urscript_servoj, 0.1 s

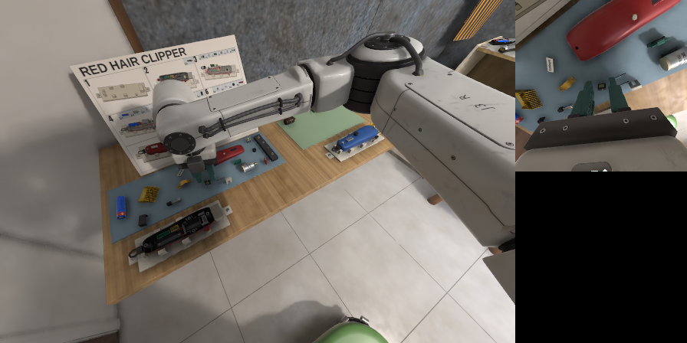R joints 28 87 -100 108 84 -82 -83, 825 161 885, 0 0 -100, -28 -96 0, 29. Torso joints 389. Base. Head -28 54. Camera 506 161 1300, 51 -27 -81, -47 -88 0
servoj([0.4954, 1.5111, -1.7446, 1.8917, 1.4606, -1.4261, -1.4476])
rq_move(177)
set_torso([0.389])
set_base([0.000, 0.000, 0.0000])
set_head([-0.4882, 0.9502])

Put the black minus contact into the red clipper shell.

servoj([0.4951, 1.5042, -1.7502, 1.8892, 1.4519, -1.4219, -1.4483])
set_base([0.000, 0.000, -0.0004])
